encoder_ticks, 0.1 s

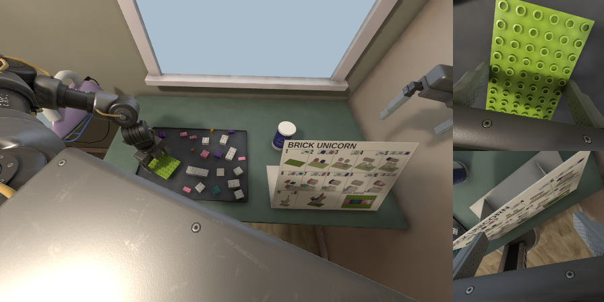R joints 131 30 -127 96 -72 33 150, 543 -287 387, 0 0 -100, 0 -100 0, 110. L joints 83 71 -124 123 -55 -23 39, 313 435 46, 1 0 -100, 99 -11 1, 94. Torso joints 761. Head 23 58. Camera 113 27 692, 48 20 -85, 39 -92 0
3534,2385,603,3143,1229,2421,3758,110,2989,2851,639,3447,1420,1783,2496,94,761,2309,2712

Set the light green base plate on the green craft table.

3533,2383,602,3138,1229,2422,3756,110,3041,2828,675,3401,1356,1860,2550,89,761,2308,2712
